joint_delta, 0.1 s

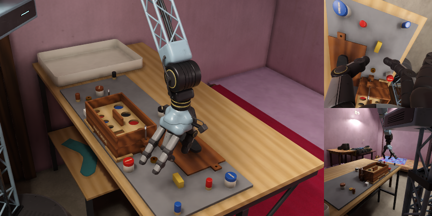R joints -22 73 -36 91 62 40 78, 754 -42 141, -2 0 -100, -56 -83 1, 38, tips 0 -36 176, 30 125 157, 0 25 178, -30 124 157. Torso joints 789. Camera 889 -1025 891, -16 85 -51, 98 20 2

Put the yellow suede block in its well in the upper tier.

R502540492473541501621493t500505498i500498502m500491497r500498502
